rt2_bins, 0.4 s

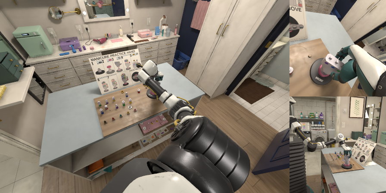R 435 -612 133, 0 -1 -100, 15 -99 1, 43, tips 15 18 124, 24 76 125, 6 75 126, -10 41 61, -22 40 55. Base. Head -48 46. Camera 55 -66 677, 45 -51 -73, -74 -67 1

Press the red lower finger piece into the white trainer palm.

0 128 128 150 128 128 128 145 128 129 128 128 127 128 128 128 128 128 128 131 128 128 129 128 128 128 128 128
